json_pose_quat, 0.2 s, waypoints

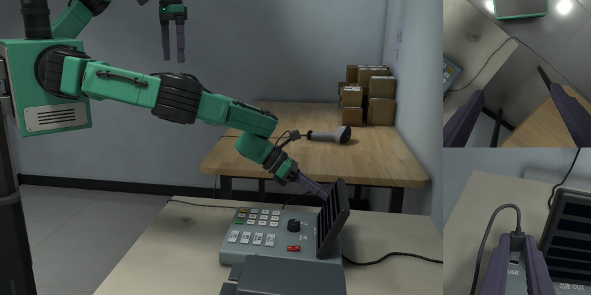R 595 -456 94, 56 -62 -55, -70 -71 9, 16. L 387 -54 422, 0 0 -100, 0 100 0, 80. Camera -109 -1101 513, 50 81 -30, 85 -53 -2
{"right": {"position": [0.595, -0.456, 0.094], "rotation": [0.216, 0.822, -0.311, 0.425], "gripper": 0.016}, "left": {"position": [0.387, -0.054, 0.422], "rotation": [0.001, 0.001, -1.000, -0.001], "gripper": 0.080}}

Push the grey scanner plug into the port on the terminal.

{"right": {"position": [0.598, -0.458, 0.087], "rotation": [0.214, 0.820, -0.315, 0.426], "gripper": 0.000}, "left": {"rotation": [0.000, 0.000, -1.000, 0.000]}}
